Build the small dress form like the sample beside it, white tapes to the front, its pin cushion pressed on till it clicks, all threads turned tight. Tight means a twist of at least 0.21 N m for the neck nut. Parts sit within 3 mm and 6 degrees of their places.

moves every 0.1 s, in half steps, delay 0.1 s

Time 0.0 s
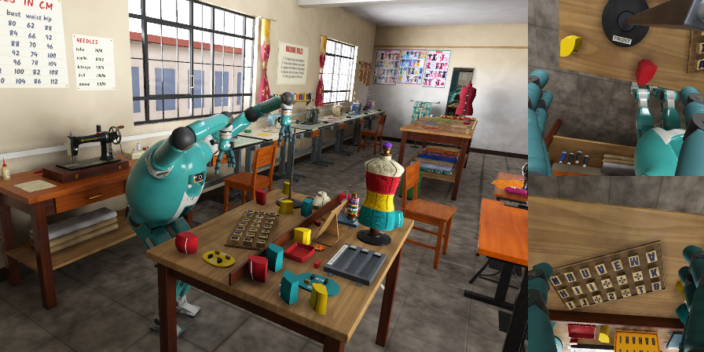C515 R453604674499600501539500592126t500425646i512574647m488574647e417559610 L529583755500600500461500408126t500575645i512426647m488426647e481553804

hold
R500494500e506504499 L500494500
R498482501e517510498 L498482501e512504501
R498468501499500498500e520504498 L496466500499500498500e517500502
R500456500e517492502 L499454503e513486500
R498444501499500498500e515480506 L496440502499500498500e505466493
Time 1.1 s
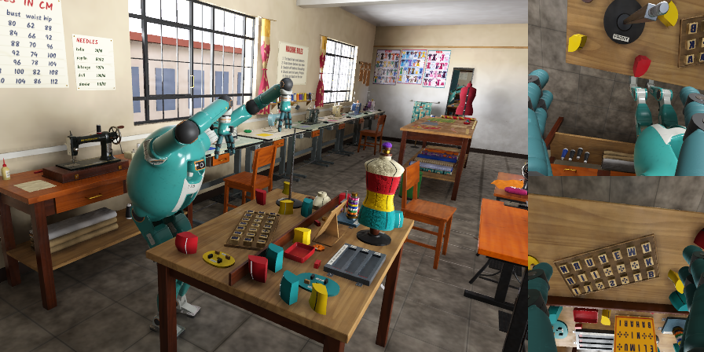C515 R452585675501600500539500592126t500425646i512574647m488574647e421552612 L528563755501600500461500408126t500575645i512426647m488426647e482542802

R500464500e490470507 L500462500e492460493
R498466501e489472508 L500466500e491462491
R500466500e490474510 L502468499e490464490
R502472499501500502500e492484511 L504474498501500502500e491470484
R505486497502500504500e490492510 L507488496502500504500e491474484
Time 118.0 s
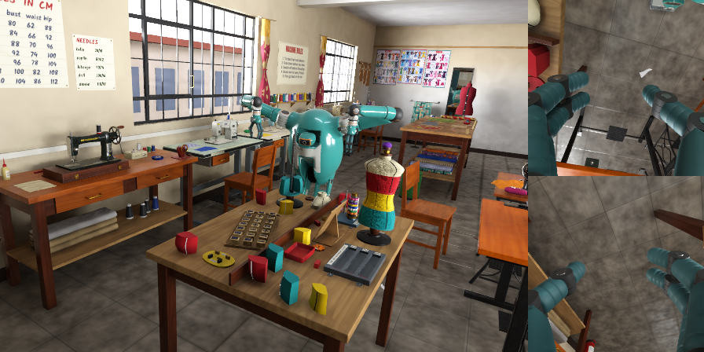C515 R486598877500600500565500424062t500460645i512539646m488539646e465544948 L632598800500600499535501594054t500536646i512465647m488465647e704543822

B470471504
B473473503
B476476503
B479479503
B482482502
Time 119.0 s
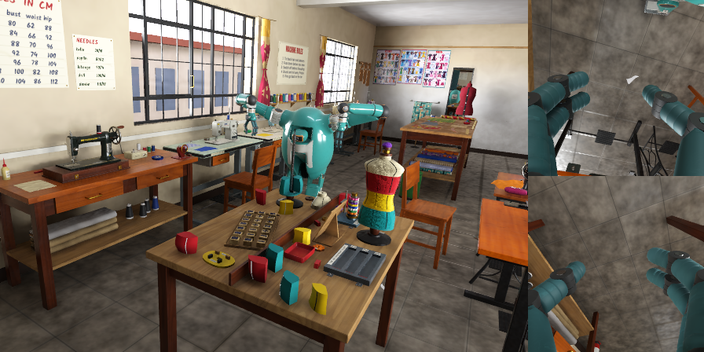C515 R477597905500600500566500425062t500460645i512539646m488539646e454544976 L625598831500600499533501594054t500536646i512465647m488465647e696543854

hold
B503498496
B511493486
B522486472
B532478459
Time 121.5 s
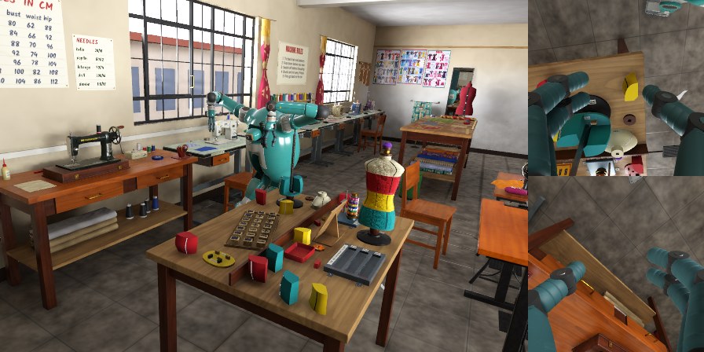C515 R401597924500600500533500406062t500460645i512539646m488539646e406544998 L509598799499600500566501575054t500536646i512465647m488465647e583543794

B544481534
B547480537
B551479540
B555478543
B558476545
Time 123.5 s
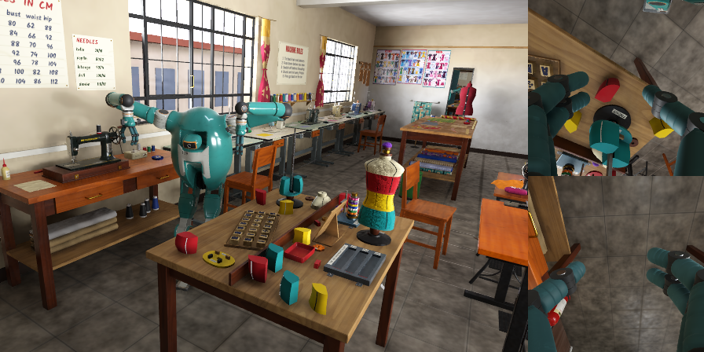C515 R304597767500600500586500450062t500460645i512539646m488539646e260544827 L468598743500600499502501600054t500536646i512465647m488465647e528543787

B557476545
B554477543
B552478540
B549480538
B545481535
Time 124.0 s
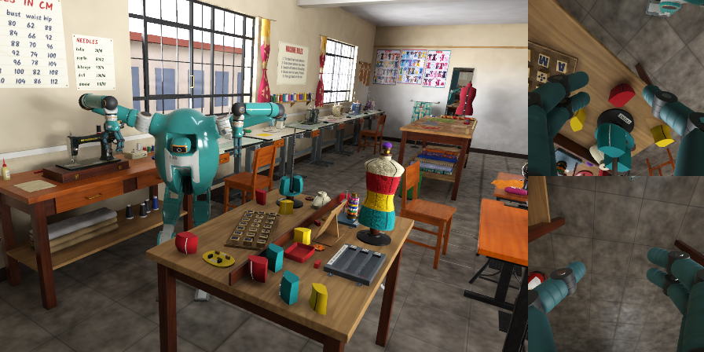C515 R300597723500600500594500465062t500460645i512539646m488539646e246544775 L465598726500600499485501599054t500536646i512465647m488465647e517543780

B541483531
B537484529
B532486525
B528488522
B523490518
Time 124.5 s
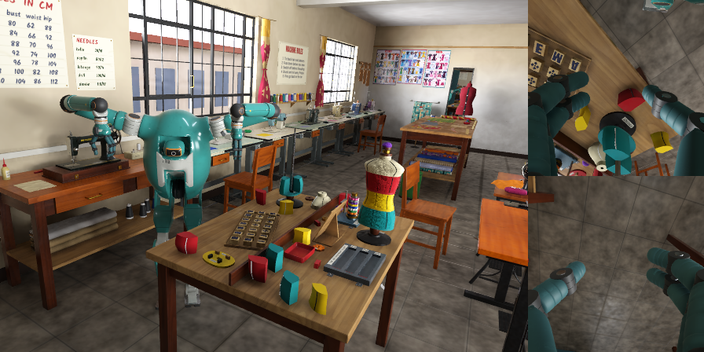C515 R301598691500600500597500476062t500460645i512539646m488539646e242544737 L464598714500600499473501596054t500536646i512465647m488465647e510543774

B519491515
B514493511
B509496507
B504498504
hold
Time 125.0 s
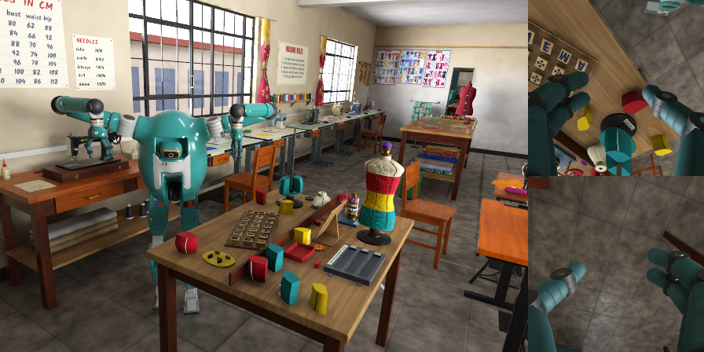C515 R302598678500600500598500481062t500460645i512539646m488539646e241544720 L464598709500600499469501595054t500536646i512465647m488465647e507543771

hold
hold
hold
hold
B502499499
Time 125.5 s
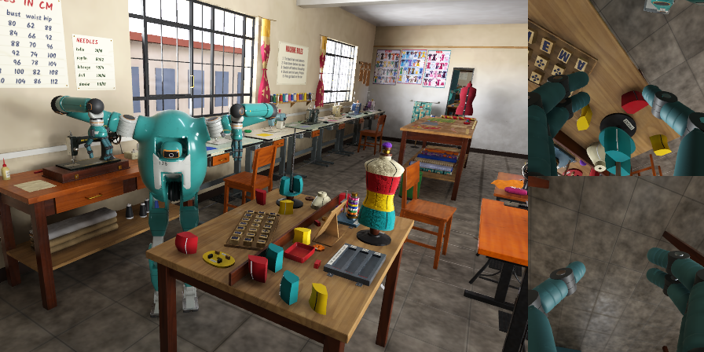C515 R303597678500600500598500481062t500460645i512539646m488539646e241544720 L465598709500600499468501595054t500536646i512465647m488465647e506543771

B508496497
B516491495
B524486492
B532482490
B538479488
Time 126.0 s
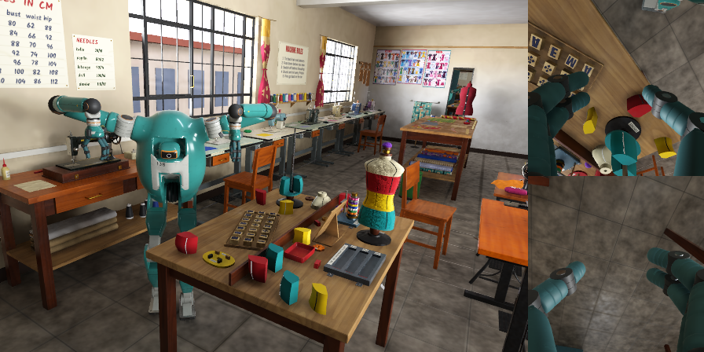C515 R299597673500600500598500480062t500460645i512539646m488539646e238544715 L462598702500600499470501595054t500536646i512465647m488465647e504543763

B543476486
B548473484
B553470482
B557468481
B559467480
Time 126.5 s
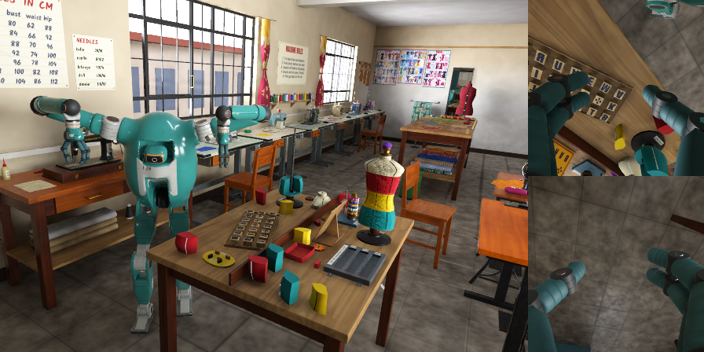C515 R285597650500600500597500474062t500460645i512539646m488539646e226544696 L449598670500600499475501597054t500536646i512465647m488465647e495543729

B560466480
B560466480
B560466480
B559466480
B557468481
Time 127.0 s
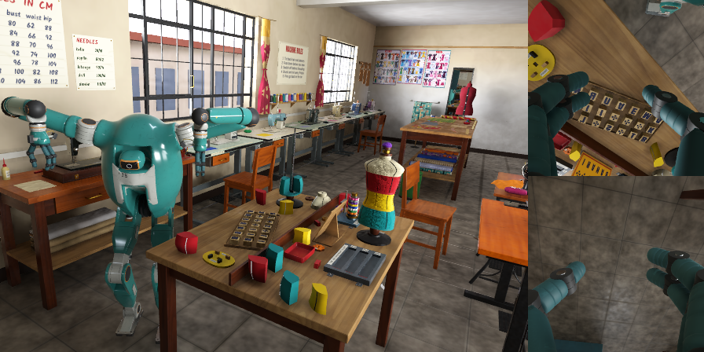C515 R264597621500600500594500467062t500460645i512539646m488539646e209544672 L428598629500600499482501598054t500536646i512465647m488465647e479543684

B553470482
B549472484
B544475485
B539478487
B532482489
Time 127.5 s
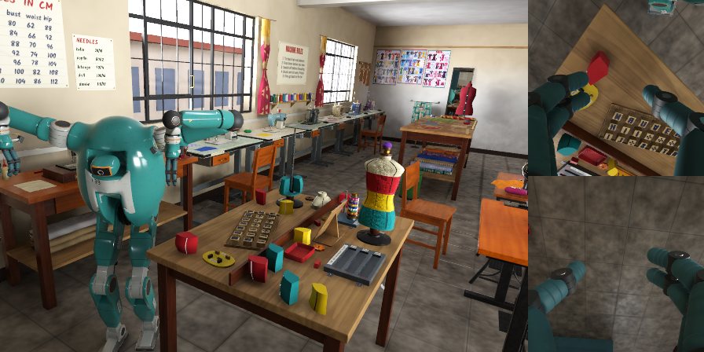C515 R243598598500600500592500461062t500460645i512539646m488539646e192544652 L408598594500600499489501599054t500536646i512465647m488465647e462543646

B526486492
B519490494
B510494496
B504498499
B502499503
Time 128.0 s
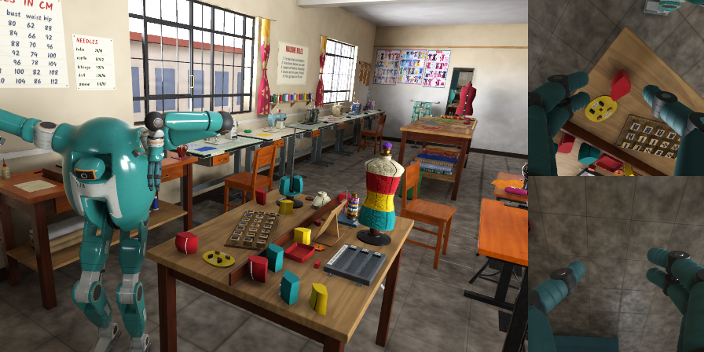C515 R234598587500600500591500458062t500460645i512539646m488539646e184544644 L398598579500600500492500600054t500536646i512465647m488465647e454543630

B505497507
B510495512
B515493516
B518490520
B521488525
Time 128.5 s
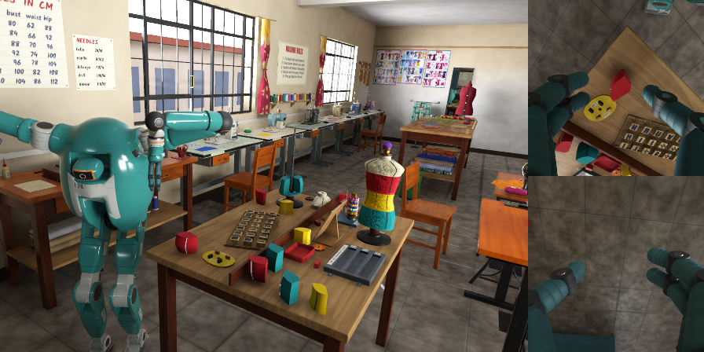C515 R234597582500600500592500461062t500460645i512539646m488539646e183544635 L399598579500600499489501599054t500536646i512465647m488465647e453543630

B525487529
B529486533
B532484537
B535483541
B538481545
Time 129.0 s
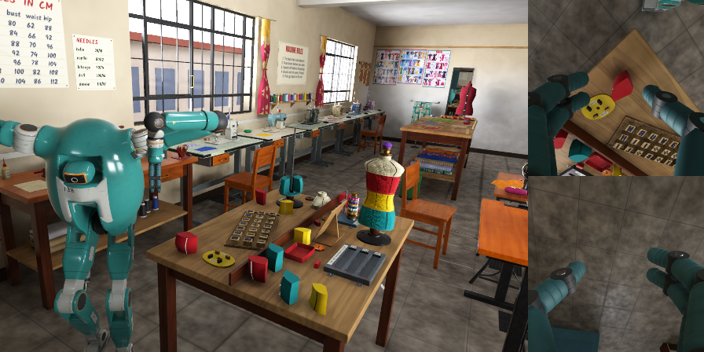C515 R236597558500600500596500472062t500460645i512539646m488539646e178544606 L400598574500600499477501597054t500536646i512465647m488465647e447543632

B542480549
B545478552
B547477555
B550476559
B553475561
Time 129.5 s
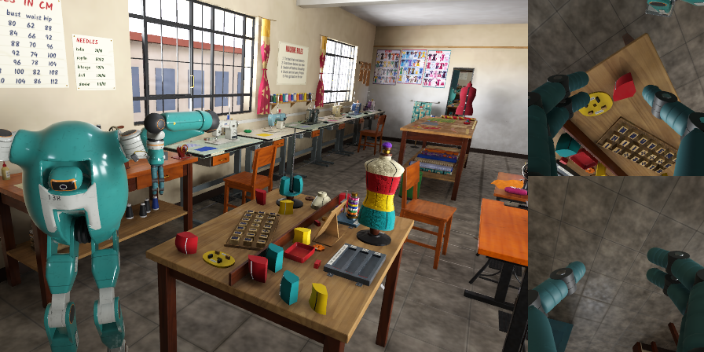C515 R244597521500600500600500491062t500460645i512539646m488539646e179544557 L402598567500600499459501591054t500536646i512465647m488465647e438543633

B555474563
B557473566
B559472568
B562471571
B563471573
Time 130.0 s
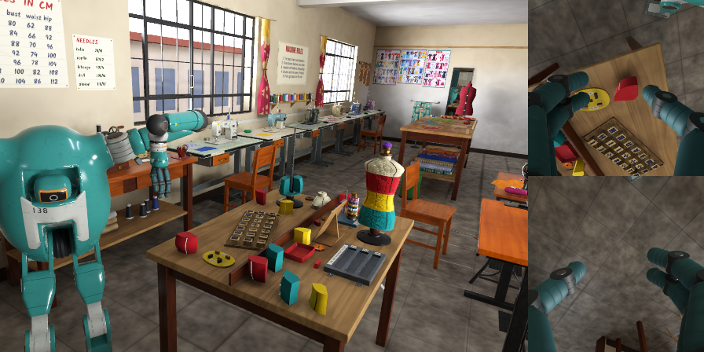C515 R265597476500600500599500515062t500460645i512539646m488539646e193544495 L407598560500600499438501579054t500536646i512465647m488465647e426543632

B564471574
B566470576
B566470576
B568469579
B569468579
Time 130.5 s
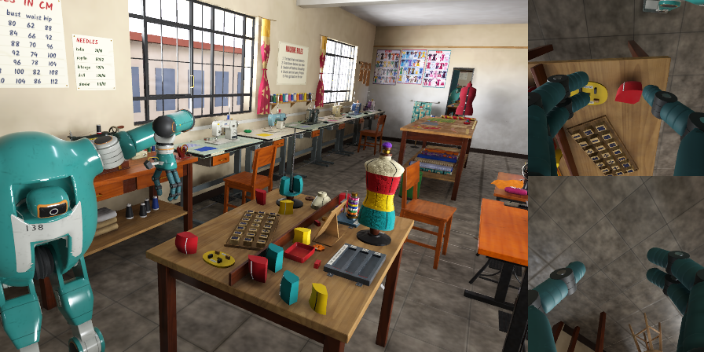C515 R302597432500600500591500542062t500460645i512539646m488539646e228544430 L415598552501600499419501558054t500536646i512465647m488465647e413543627

B569468579
B570469580
B570469580
B569469579
B568469579
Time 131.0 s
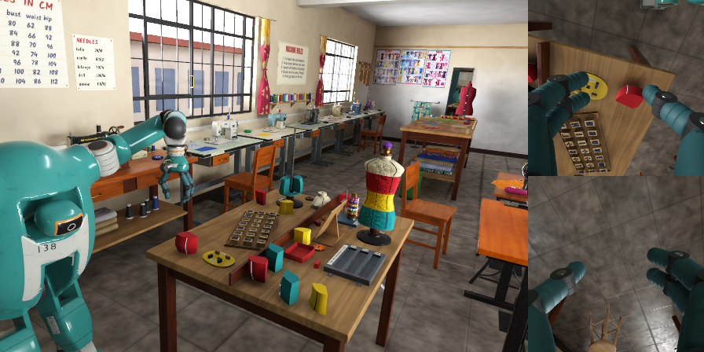C515 R354597399500600500574500567062t500460645i512539646m488539646e283544375 L426598547501600500405501532054t500536646i512465647m488465647e402543618

B566469577
B566469576
B565470574
B563471573
B561472572
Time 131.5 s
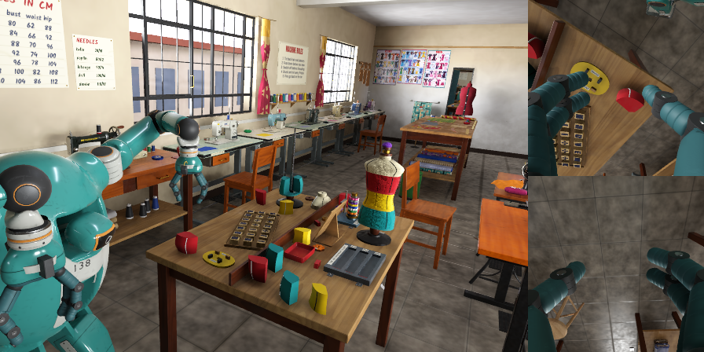C515 R411597383500600500551500586062t500460645i512539646m488539646e350544339 L437598545501600500400501503054t500536646i512465647m488465647e393543606

B560472570
B559472568
B557473565
B554475562
B551476559
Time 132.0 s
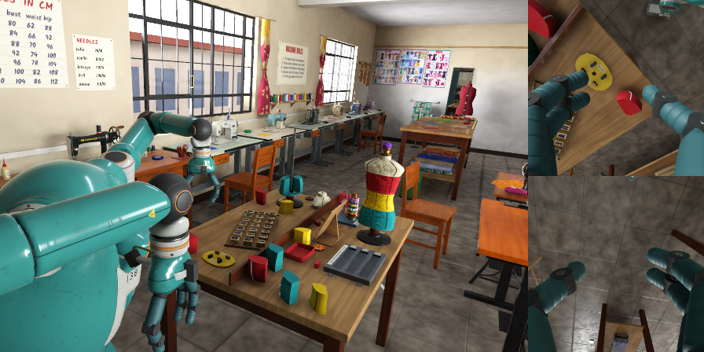C515 R464598383500600500527500596062t500460645i512539646m488539646e417544325 L447598547501600500403501477054t500536646i512465647m488465647e389543594

B548477557
B545478553
B542479549
B539480545
B536482542
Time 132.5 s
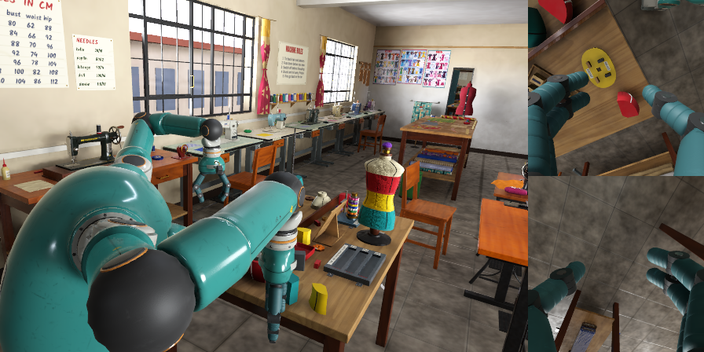C515 R506598393500600500506500600062t500460645i512539646m488539646e472544327 L455598550501600500410501457054t500536646i512465647m488465647e388543584

B533484538
B530485535
B526487531
B522488527
B518490522
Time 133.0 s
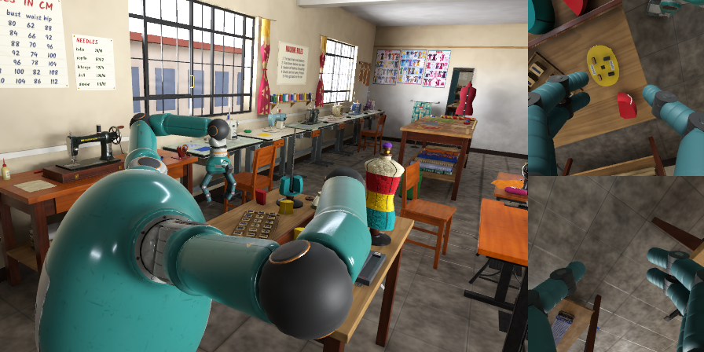C515 R532598405500600500492500600062t500460645i512539646m488539646e508544335 L459598553501600500417501445054t500536646i512465647m488465647e388543577

B515492517
B512494513
B507496509
B503498505
hold
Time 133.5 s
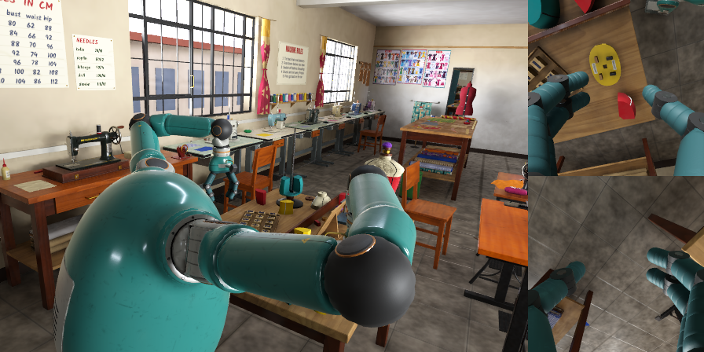C515 R543598411500600500486500599062t500460645i512539646m488539646e523544339 L462598555501600500420501440054t500536646i512465647m488465647e389543574

hold
hold
hold
L517508491502502501500
L533518478502506501500
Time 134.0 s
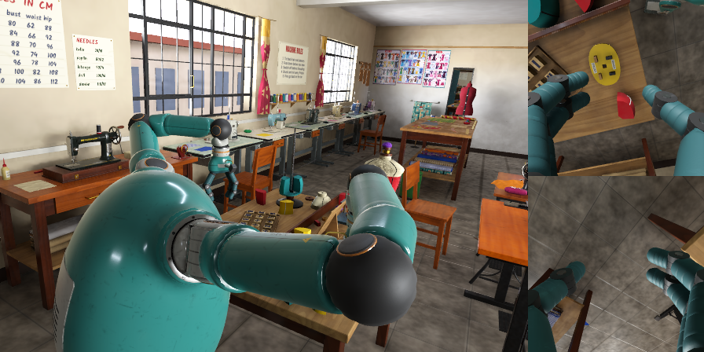C515 R543597411500600500486500599062t500460645i512539646m488539646e523544340 L461598555501600500421501439054t500536646i512465647m488465647e389543574

L558530464503510502500
L575538453503512502500
L586546446505514503500
L594548441505516503500
L597550438505518503500e652534497
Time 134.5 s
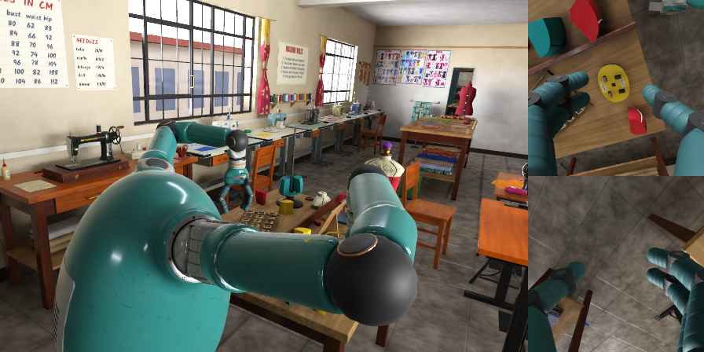C515 R543597411500600500486500599062t500460645i512539646m488539646e523544340 L477606544498600504415501447054t500536646i512465647m488465647e415550582

L596550437505518503500
L596548437506516501500
L596550437506516501500
L596550437506518501500
L595550439506518501500
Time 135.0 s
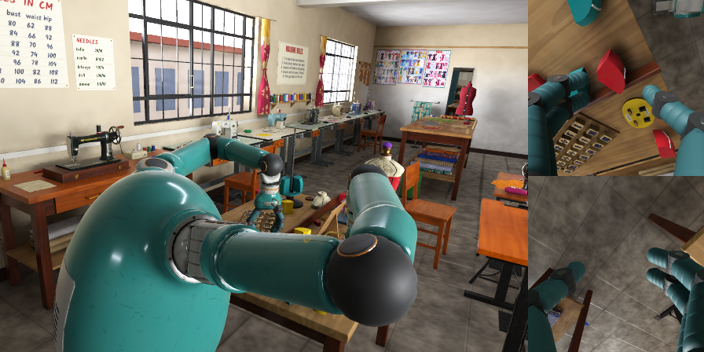C515 R543597411500600500486500599062t500460645i512539646m488539646e523544340 L503620528496599510408500461053t500536646i512465647m488465647e454560575

L595550439506516501500
L596550437504516500500
L596550437504518500500e581524415
L595550439506518501500
L590546443505516499500
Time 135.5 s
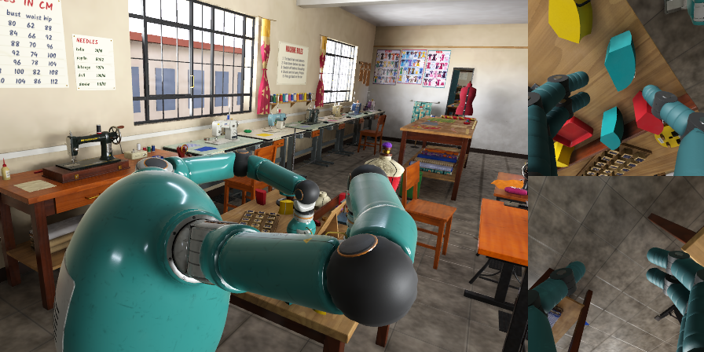C515 R543597411500600500486500599062t500460645i512539646m488539646e523544340 L529634511495599516403499476053t500536646i512465647m488465647e480569555

L580544449505514499500
L560532463503510499500
L539520476501508498500
L519510490
hold
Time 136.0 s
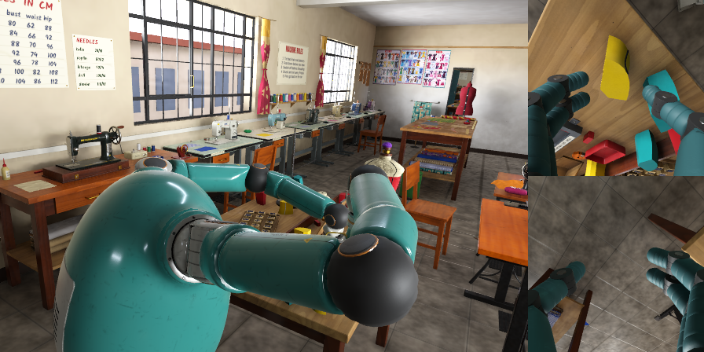C515 R543598411500600500486500599062t500460645i512539646m488539646e523544340 L548644499497598520401499487053t500536646i512465647m488465647e493574534

L502500501
hold
L499502502
L496516507
L493532512
L493542512
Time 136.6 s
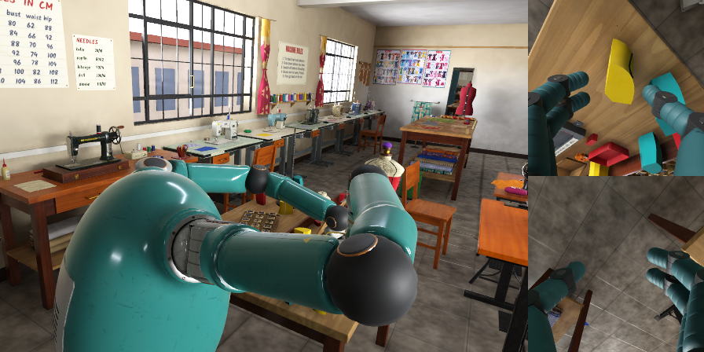C515 R543597411500600500486500599062t500460645i512539646m488539646e523544340 L548645500498598520401500488053t500536646i512465647m488465647e493575534

L496542511
L498540508
L499532506
L500520504
Le501496498
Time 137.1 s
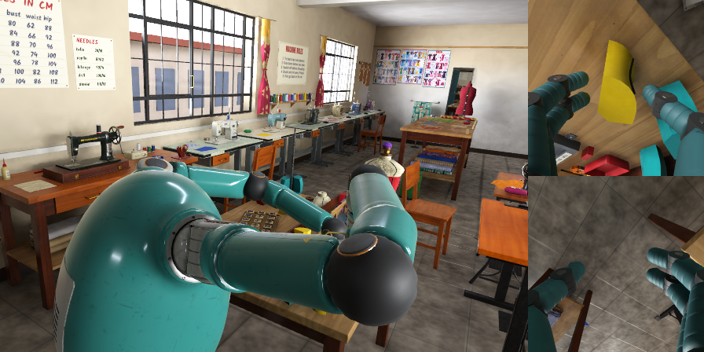C515 R543597411500600500486500599062t500460645i512539646m488539646e523544340 L547656502497598520401500488053t500536646i512465647m488465647e491582535

hold
L500498500t500496500i500504500m500505500
Lt500488500i500512500m500512500
Lt500488500i500512500m500513500
Lt500487500i500513500m500513500
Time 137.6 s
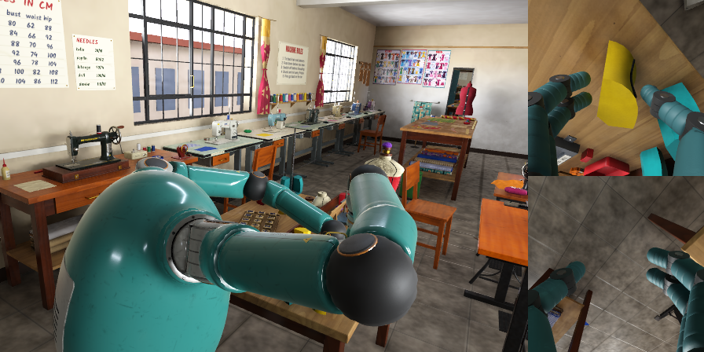C515 R543597411500600500486500599062t500460645i512539646m488539646e523544340 L547657503498598520401500488046t500532646i512469647m488469647e492581535

Lt500498499i500501499m500502499
Lt500494498i500502499m500504498
Lt500489495i500505497m500509496
Lt500486495i500509497m500511496
Lm500512496
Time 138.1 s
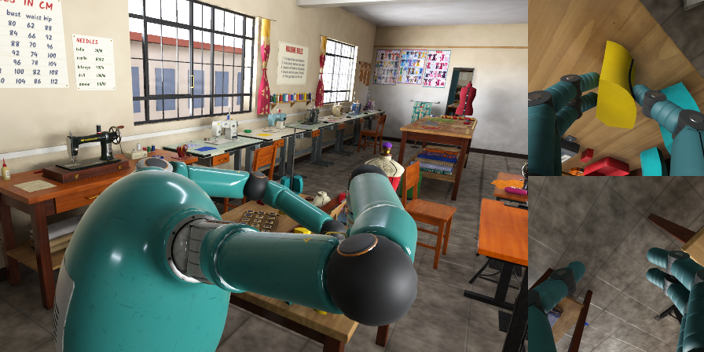C515 R543597411500600500486500599062t500460645i512539646m488539646e523544340 L547657503498598520401500488030t500524645i512477646m488476647e492581535

Lt500486495i500510497m500514496
L500496500
L500486500
L500472500t500485495m500514496
L500458500
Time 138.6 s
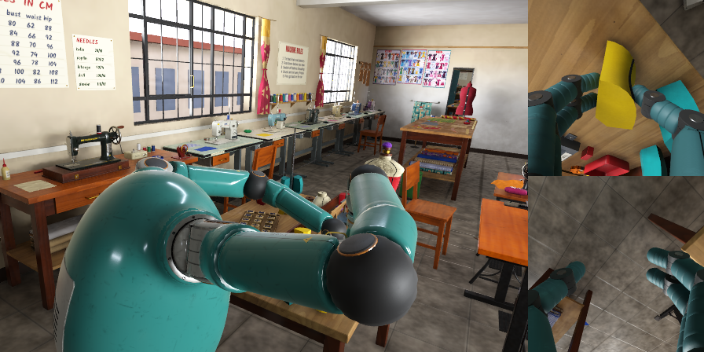C515 R543597411500600500486500599062t500460645i512539646m488539646e523544340 L547655503498598520401500488029t500523645i512479646m488476646e492580535

L500450500500502500500
L500456500
L500470500502500501500
L499484497
L501494498
